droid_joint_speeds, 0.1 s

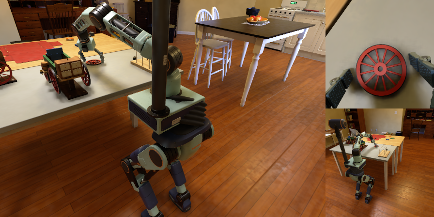R joints -24 63 -32 55 7 50 -127, 774 26 839, 33 -33 -88, -70 -72 0, 121. Torso joints 271. Base. Camera -563 545 1320, 63 -56 -54, -65 -76 3

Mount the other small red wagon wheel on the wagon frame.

[0.00, 0.01, 0.00, 0.00, 0.00, -0.01, 0.01, 0.34, 0.000, 0.000, 0.000, 0.00]
